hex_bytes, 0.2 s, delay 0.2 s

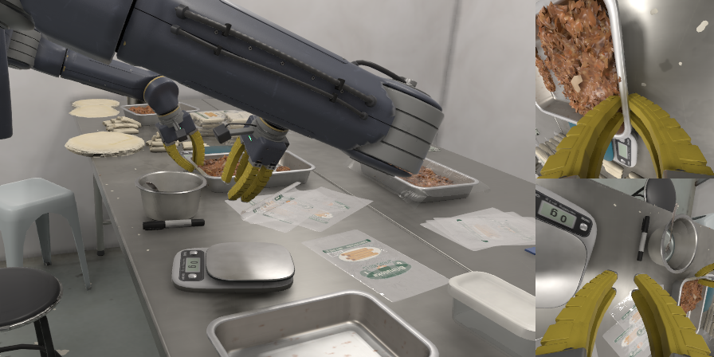R -46 364 1024, -39 88 28, -32 -41 85, 25. L -178 449 1428, 38 91 18, -82 42 -38, 2. Camera 1243, 2 31 95, 100 -5 0

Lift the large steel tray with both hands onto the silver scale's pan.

6A6A1C8F9717723834BD78017EC7D87E7802808FFD
